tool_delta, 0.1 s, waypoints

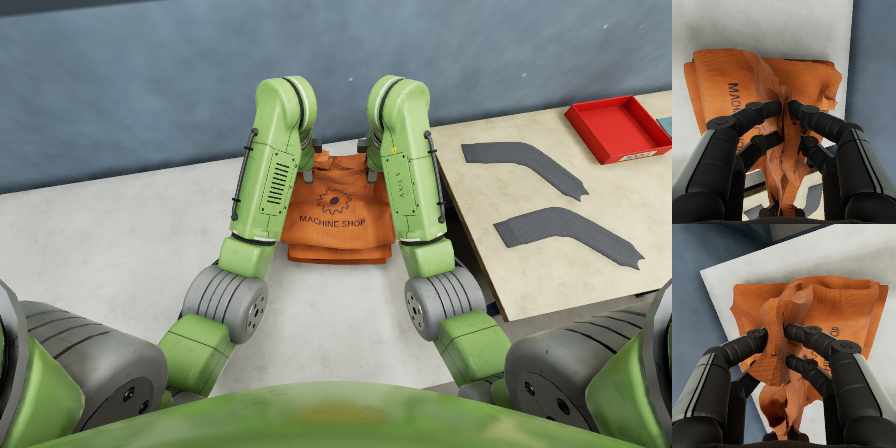R 95 581 435, 0 96 26, 1 26 -96, 3, tips 19 -11 145, 18 8 144, -18 8 145, -18 -9 145. L -77 580 434, -1 97 26, 0 -26 97, 2, tips 18 9 145, 18 -8 145, -18 -8 145, -18 9 145. Base. Head 0 63. Camera 810, 0 89 45, 100 0 0

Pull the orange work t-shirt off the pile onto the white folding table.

R500497505500500500497t500513494i500482491m500481490r500519491 L500503505500500500498t500487494i500519491m500519490r500481490 B499500500
